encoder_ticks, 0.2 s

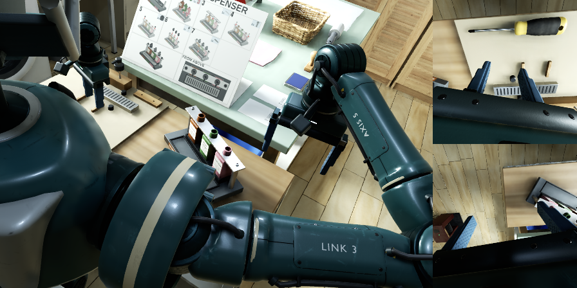R joints 111 76 -89 118 -75 106 -136, 358 -341 1080, 0 1 -100, 1 100 1, 110. L joints 80 48 -86 100 82 -87 26, 471 220 907, 1 0 -100, 44 90 0, 50. Torso joints 390. Base. Camera -165 -300 1536, 71 16 -69, 37 -92 16
3305,2916,1039,3386,1193,3257,501,110,2960,2593,1069,3190,2986,1055,2346,50,390,0,0,2048

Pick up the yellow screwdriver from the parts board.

3302,2918,1037,3389,1189,3252,501,110,2937,2622,1074,3214,2975,1064,2603,50,393,0,0,2048
